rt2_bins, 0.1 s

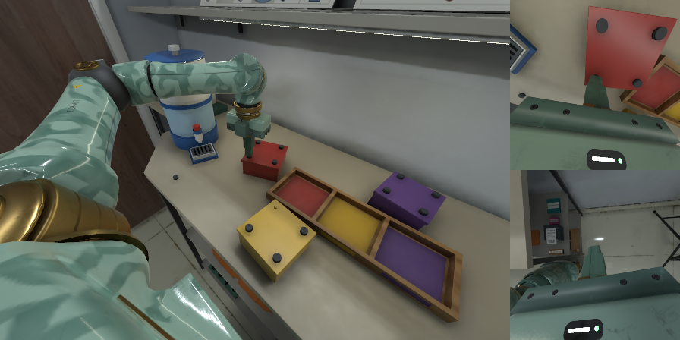R 294 -530 123, 50 9 -86, 16 -99 -1, 0. L 486 362 82, 0 0 -100, 26 -97 0, 0. Base. Head 42 43. Camera 172 55 414, 54 49 -68, 67 -74 0

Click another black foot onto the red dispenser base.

0 128 128 128 128 128 128 255 128 128 127 128 128 128 255 128 128 128 128 128
